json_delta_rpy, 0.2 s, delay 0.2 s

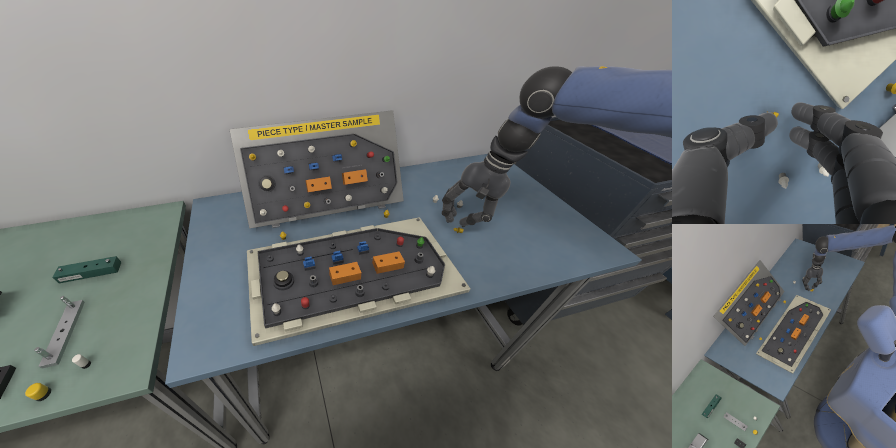R 740 -370 47, 8 19 -98, 55 81 20, 14, tips 0 -19 176, 15 18 178, -15 18 178. Head -2 43. Camera 139 -10 595, 73 -2 -68, -3 -100 -1

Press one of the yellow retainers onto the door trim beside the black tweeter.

{"arm": {"position": {"x": -0.1, "y": 0.7, "z": -3.5}, "rotation": {"roll": -1.5, "pitch": 1.1, "yaw": -7.6}}}
